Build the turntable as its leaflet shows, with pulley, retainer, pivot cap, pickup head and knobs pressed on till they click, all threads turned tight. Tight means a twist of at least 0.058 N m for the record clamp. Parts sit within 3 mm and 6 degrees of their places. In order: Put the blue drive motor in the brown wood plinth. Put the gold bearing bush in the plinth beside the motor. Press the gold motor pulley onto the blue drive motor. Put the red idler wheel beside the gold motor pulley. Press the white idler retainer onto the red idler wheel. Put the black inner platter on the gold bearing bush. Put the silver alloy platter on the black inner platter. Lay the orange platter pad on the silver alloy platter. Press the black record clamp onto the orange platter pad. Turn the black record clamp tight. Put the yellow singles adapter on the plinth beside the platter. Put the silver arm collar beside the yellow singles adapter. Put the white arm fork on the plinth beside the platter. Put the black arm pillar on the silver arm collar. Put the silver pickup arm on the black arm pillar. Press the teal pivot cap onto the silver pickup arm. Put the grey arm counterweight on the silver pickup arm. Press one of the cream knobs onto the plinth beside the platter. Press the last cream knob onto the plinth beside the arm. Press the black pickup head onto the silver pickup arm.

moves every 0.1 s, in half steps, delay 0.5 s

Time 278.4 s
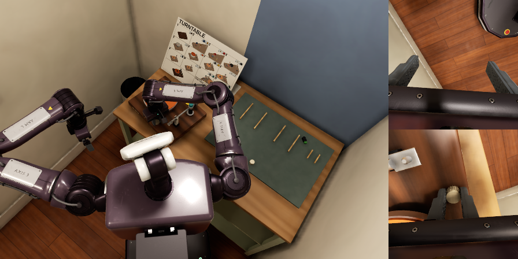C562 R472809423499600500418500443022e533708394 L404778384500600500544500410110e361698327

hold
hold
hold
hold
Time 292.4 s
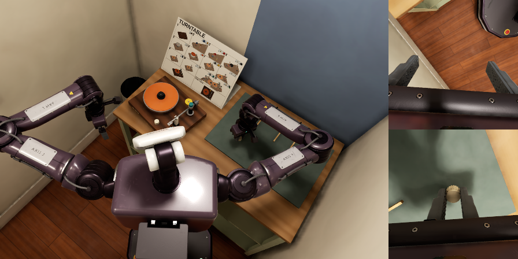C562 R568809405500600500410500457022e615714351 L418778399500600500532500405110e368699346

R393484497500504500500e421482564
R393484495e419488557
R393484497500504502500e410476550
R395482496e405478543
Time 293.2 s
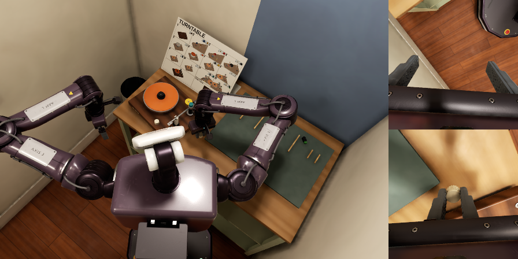C562 R521803404500600500408500462022e588707380 L418778399500600500532500405110e368699346

R453492497
R477494498500502502500
hold
R504498497
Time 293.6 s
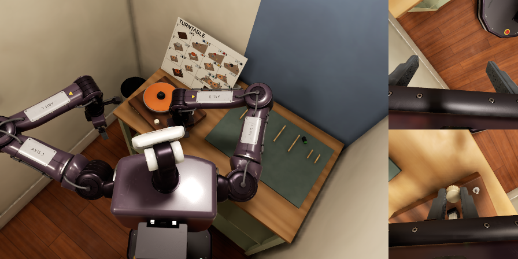C562 R498799404500600500407500464022e566702388 L418778399500600500532500405110e368699346

hold
hold
hold
R504500499
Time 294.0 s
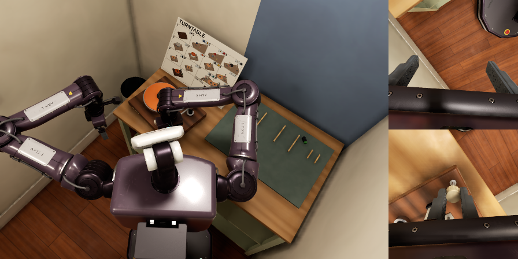C562 R488798404500600500406500466022e556701390 L418778399500600500532500405110e368699346

hold
hold
hold
hold
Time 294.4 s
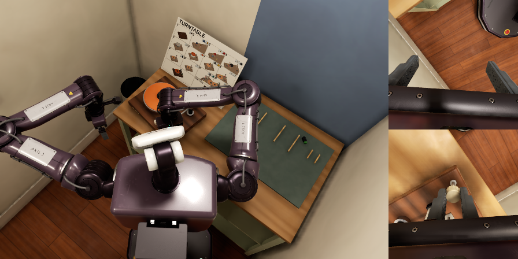C562 R488798403500600500406500466022e556701390 L418778399500600500532500405110e368699346

hold
hold
hold
hold
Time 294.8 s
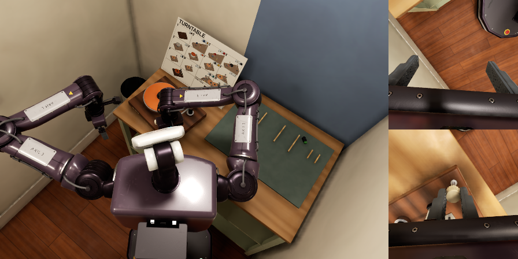C562 R489798404500600500406500466022e556701390 L418778399500600500532500405110e368699346

hold
hold
hold
R502514500
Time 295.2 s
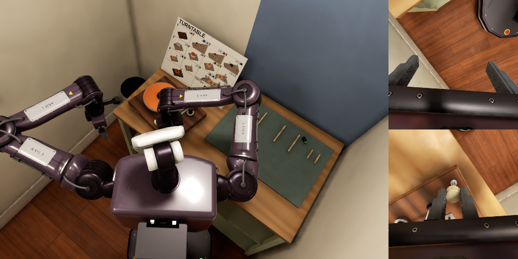C562 R489798404500600500406500466022e556701390 L418778399500600500532500405110e368699346

R501528504502500498500
R500532502
R500528500
R502522498
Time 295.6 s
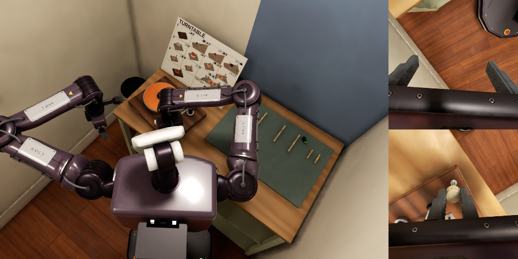C562 R489798404500600500406500466022e556701390 L418778399500600500532500405110e368699346

R502514498500500502500
R502510498
R504510497
hold
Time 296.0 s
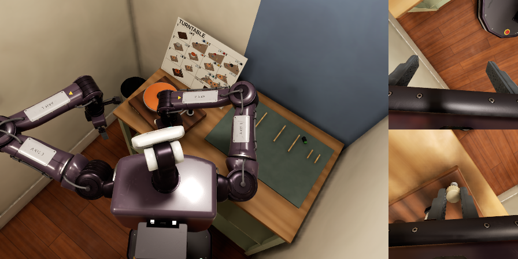C562 R488804404501600500406501466022e554703391 L418778399500600500532500405110e368699346

hold
hold
hold
hold
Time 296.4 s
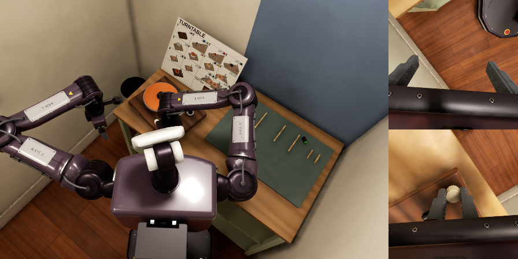C562 R488807404500600500406500465022e554706391 L418778399500600500532500405110e368699346

hold
hold
R504508499
R504518499
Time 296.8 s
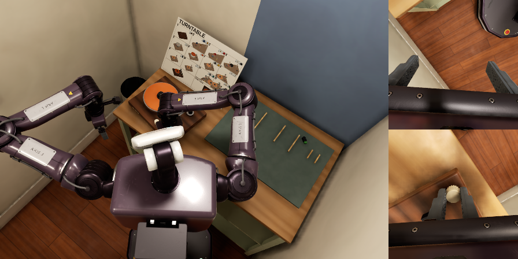C562 R488808404500600500406500465022e554706391 L418778399500600500532500405110e368699346

R504522499
R504524499
hold
R504524499
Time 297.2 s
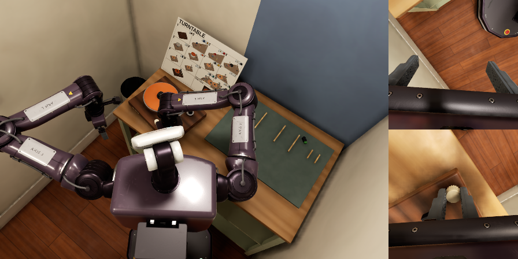C562 R488808404500600500406500465022e554706391 L418778399500600500532500405110e368699346

hold
hold
hold
hold
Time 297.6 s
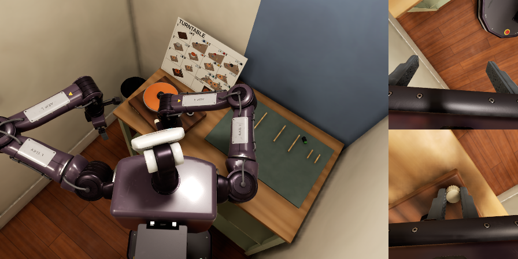C562 R488809404500600501406500466022e553707391 L418778398500600501532500405110e368699346

hold
hold
hold
hold
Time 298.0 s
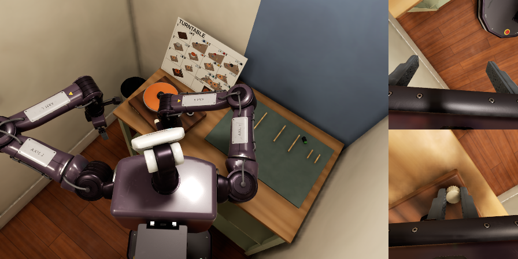C562 R488810404500600500406500466022e553708392 L418778398500600500532500405110e368699346

R504510499
R504502499500500500510
R504500499
hold
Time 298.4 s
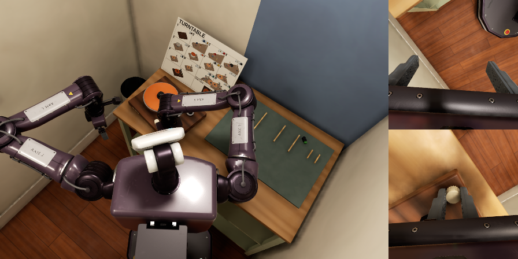C562 R488810404500600500406500466022e553708392 L418778398500600500532500405110e368699346

hold
R503492495500500500491
R507468496
R518448498
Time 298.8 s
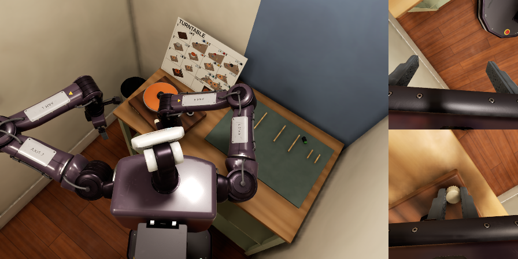C562 R488810404500600500406500466022e553708391 L418778399500600500532500405110e368699346

R553456500
R588476501e574476481
R607492503500502500500
R609500503
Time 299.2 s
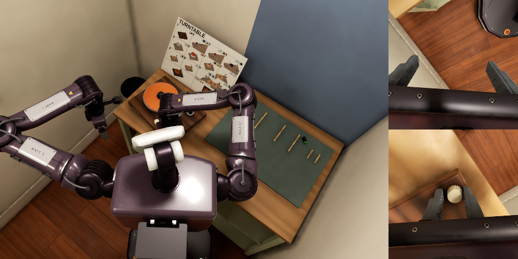C562 R489809404500600500406500466032e554707391 L418778399500600500532500405110e368699346

R607506503500502500500
R607508503
R607506503500502498500
R606504502e566500454
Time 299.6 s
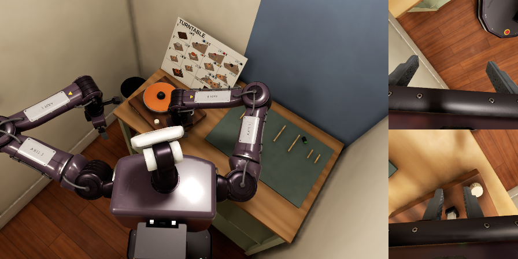C562 R502801405500600500406500466032e565701388 L418778399500600500532500405110e368699346

R606506502500502500500e565498448
R607506503500504500500
R609506503
R607506503500502500500
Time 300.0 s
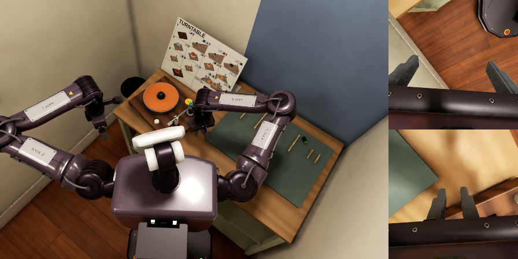C562 R526802406500600500405500467023e585701380 L418778399500600500532500405110e368699346

R607506503500502500500e550528443
R607506503
R607506503500502498500
R607506503
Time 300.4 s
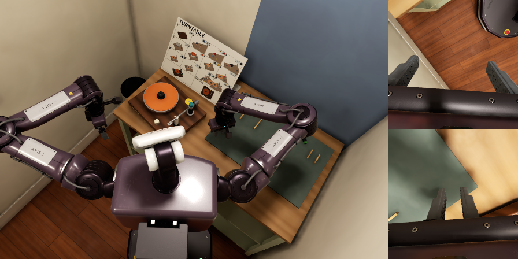C562 R549804407500600500405500469023e600701368 L418778399500600500532500405110e368699346

R605506504502502500500
R605506504502502500500
R607506503500502498500
R605506504500502498500
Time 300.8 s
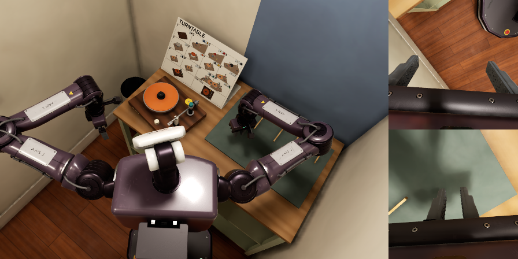C562 R572805408500600500404500470023e612706355 L418778399500600500532500405110e368699346

R604504502500502500500
R604504502500502500500
R605504504502502498500e500512502
R605504504502502498500e496514513
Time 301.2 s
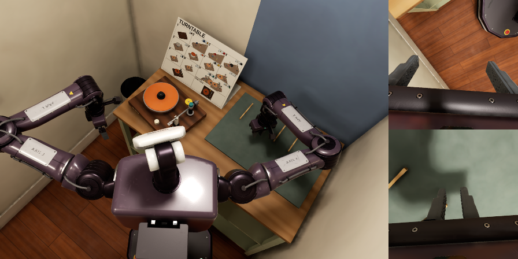C562 R596807409500600500404500472023e617710344 L418778399500600500532500405110e368699346

R604506502
R601504505500502498500
R598504503500504498500
R593504504
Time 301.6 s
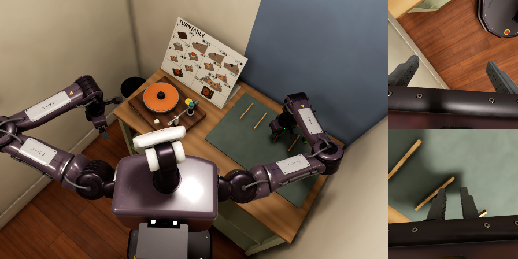C562 R619808410500600500404500473023e619712341 L418778399500600500532500405110e368699346

R574502502
R549500501
R524498499
hold
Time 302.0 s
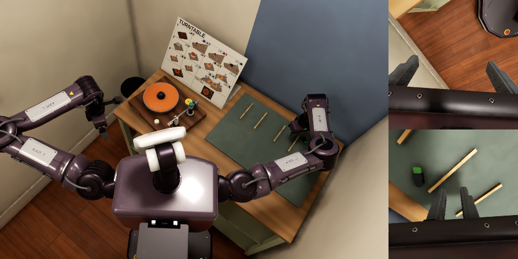C562 R642810411500600500403500475023e618714345 L418778399500600500532500405110e368699346

hold
hold
hold
hold
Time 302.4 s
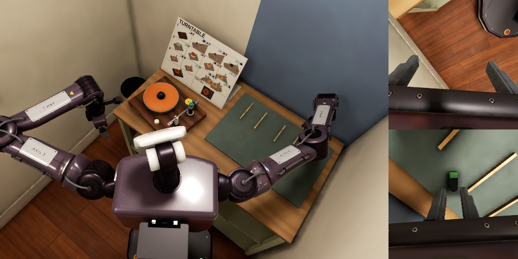C562 R657811412500600500403500476023e613717354 L418778399500600500532500405110e368699346

R495496497
hold
R495496497
hold
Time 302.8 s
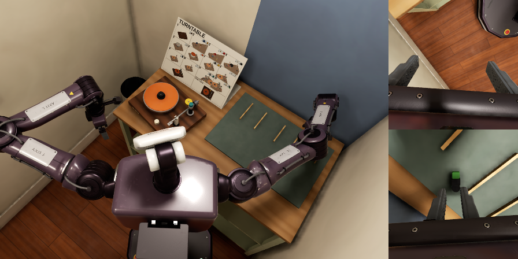C562 R657811412500600500403500476023e613717355 L418778399500600500532500405110e368699346

hold
hold
hold
hold
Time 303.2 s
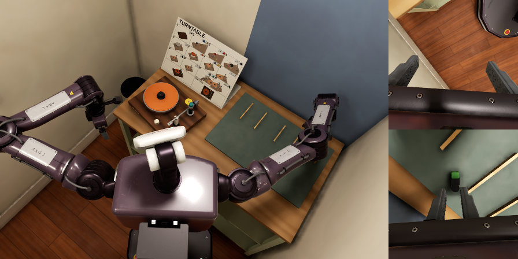C562 R657811412500600500403500476023e613717355 L418778399500600500532500405110e368699346

hold
hold
hold
hold
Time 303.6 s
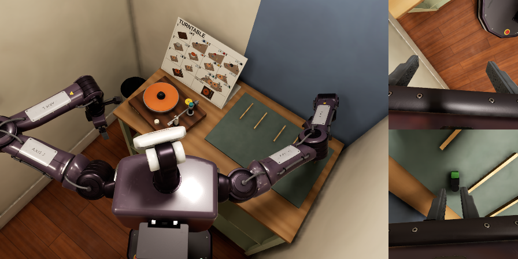C562 R657811412500600500403500476023e613717355 L418778399500600500532500405110e368699346

hold
hold
hold
hold
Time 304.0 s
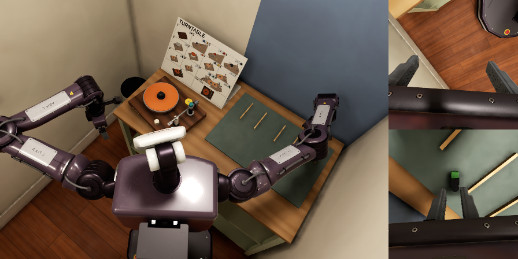C562 R657811412500600500403500476023e613717355 L418778399500600500532500405110e368699346

hold
hold
hold
hold
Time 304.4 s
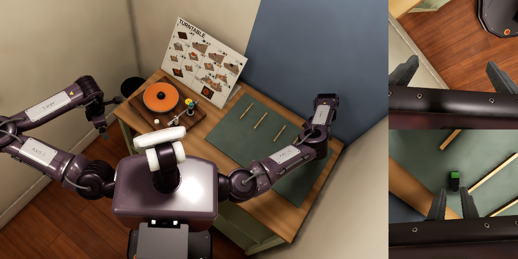C562 R657811412500600500403500476023e613717355 L418778399500600500532500405110e368699346

hold
hold
hold
hold
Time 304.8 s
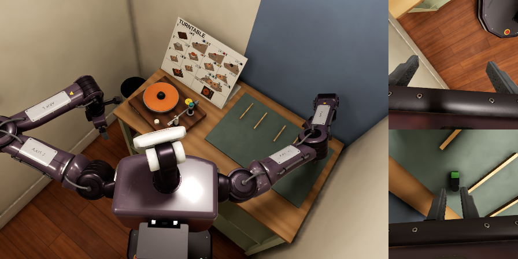C562 R657811412500600500403500476023e613717355 L418778399500600500532500405110e368699346

hold
hold
hold
hold
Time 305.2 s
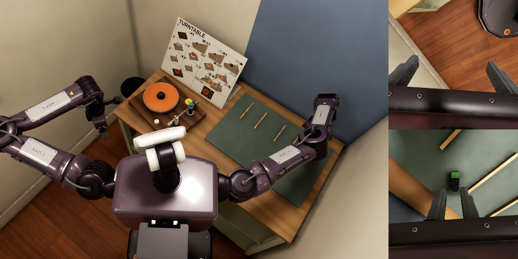C562 R657811412500600500403500476023e613717355 L418778399500600500532500405110e368699346

hold
hold
hold
hold
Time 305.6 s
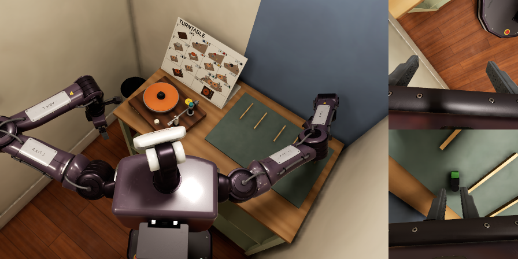C562 R657811412500600500403500476023e613717355 L418778399500600500532500405110e368699346

hold
hold
hold
hold
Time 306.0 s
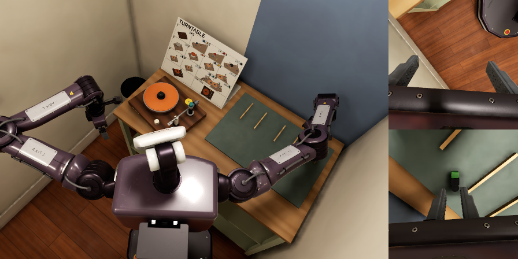C562 R657811412500600500403500476023e613717355 L418778399500600500532500405110e368699346

hold
hold
hold
hold
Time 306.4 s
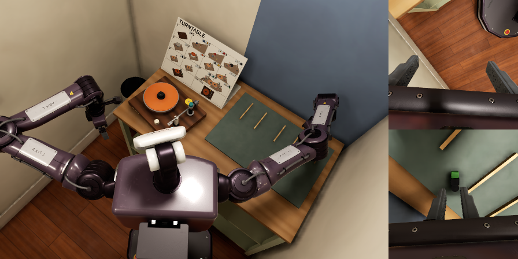C562 R657811412500600500403500476023e613717355 L418778399500600500532500405110e368699346

hold
hold
hold
hold
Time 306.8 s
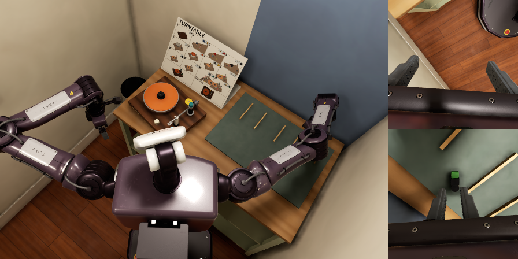C562 R657811412500600500403500476023e613717355 L418778399500600500532500405110e368699346

hold
hold
hold
hold
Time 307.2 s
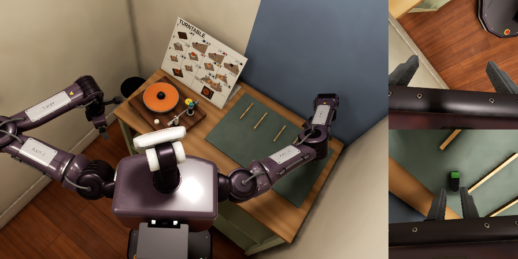C562 R657811412500600500403500476023e613717355 L418778399500600500532500405110e368699346

hold
hold
hold
hold
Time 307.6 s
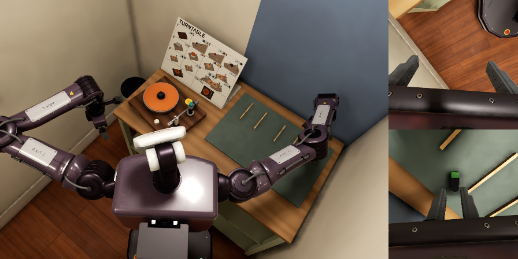C562 R657811412500600500403500476023e613717355 L418778399500600500532500405110e368699346

hold
hold
hold
R497518494500506500500
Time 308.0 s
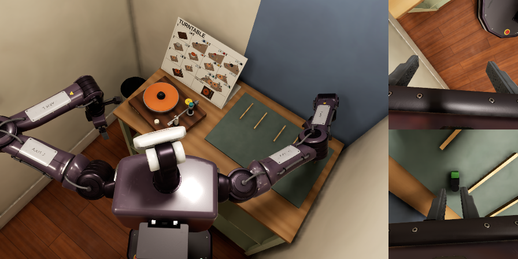C562 R657811412500600500403500476023e613717355 L418778399500600500532500405110e368699346

R495538495500508502500e493532514
R495542495500506500500e492536512
R497536496
R498520498
